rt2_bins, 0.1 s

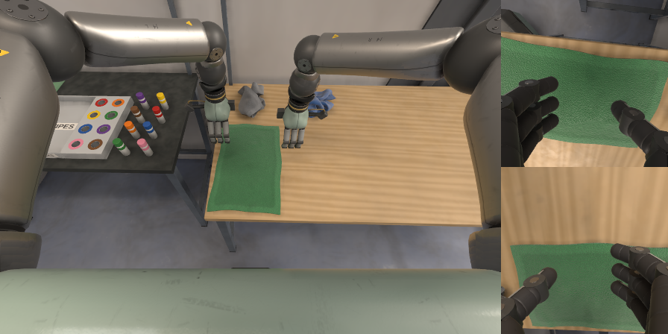R 614 -140 940, 7 0 -100, -100 -1 -7, 59, tips 0 -39 145, 23 36 147, 0 37 147, -23 36 147. L 615 100 961, -1 -1 -100, 100 0 -1, 56, tips 0 38 145, 23 -36 147, 0 -36 147, -23 -36 147. Base. Head 0 57. Camera 127 0 1498, 54 0 -84, 0 -100 0

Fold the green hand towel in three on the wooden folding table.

0 131 133 121 128 131 127 160 128 128 128 128 128 128 128 127 128 128 128 128 132 126 118 128 128 127 150 128 127 128 128 128 128 128 128 128 128 128 128 128 128 128 128 128
